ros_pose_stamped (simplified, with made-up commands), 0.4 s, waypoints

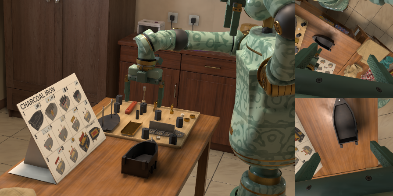R 493 83 1046, 2 4 -100, -95 32 0, 110. L 242 228 1353, 5 0 -100, -1 100 0, 110. Base. Camera 499 1715 1635, -1 -94 -33, -100 -1 6
right_pose: {position: {x: 0.4927, y: 0.0833, z: 1.0457}, orientation: {x: -0.584, y: 0.812, z: 0.010, w: 0.018}}
right_gripper: {position: 0.1100}
left_pose: {position: {x: 0.2424, y: 0.2279, z: 1.3526}, orientation: {x: -0.003, y: 1.000, z: -0.002, w: 0.023}}
left_gripper: {position: 0.1100}
base: {forward: 0.0000, left: 0.0000, turn_left: 0.000}

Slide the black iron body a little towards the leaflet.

right_pose: {position: {x: 0.4895, y: 0.0788, z: 0.8867}, orientation: {x: -0.583, y: 0.812, z: 0.003, w: 0.004}}
left_pose: {position: {x: 0.2424, y: 0.2279, z: 1.3525}, orientation: {x: -0.003, y: 1.000, z: -0.003, w: 0.023}}
base: {forward: 0.0002, left: 0.0002, turn_left: 0.000}
